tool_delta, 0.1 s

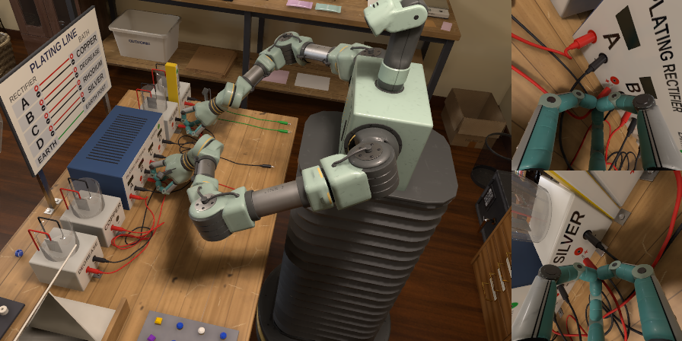R -199 943 1200, -70 70 15, 69 71 -14, 2, tips 0 -7 130, 8 4 133, -10 4 133. L -258 944 919, -70 70 14, -69 -71 14, 2, tips 0 7 130, 9 -3 133, -9 -4 133. Base. Camera 1829, 4 69 72, 100 -6 0

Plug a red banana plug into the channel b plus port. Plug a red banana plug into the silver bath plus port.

R500500501501500500498t500502499i493497495m507498495 L500500501499501499498t500498498i491504493m510504493 B500500500
